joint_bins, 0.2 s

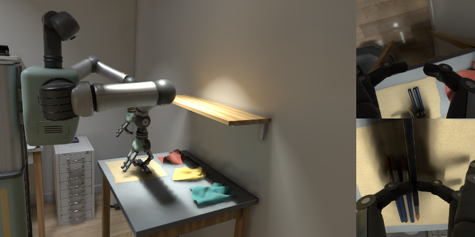R joints 97 1 -109 98 -71 4 5, 428 54 35, -1 -1 -100, -100 -4 1, 3, tips 0 -13 129, 23 88 141, 0 8 131, -23 84 143. L joints 124 59 -133 121 -70 -2 -48, 479 353 111, 15 9 -98, 96 -26 13, 22, tips 0 21 129, 23 -103 129, 0 -19 130, -23 -103 129. Torso joints 697. Base. Camera 72 -1086 560, 42 88 -22, 91 -42 7

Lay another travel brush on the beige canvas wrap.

124 113 128 110 128 130 126 0 128 128 128 128 128 128 128 128 128 128 128 128 128 128 128 128 128 128 128 46 128 128 128 128 128 128 128 128 128 128 128 128 128 128 128 128
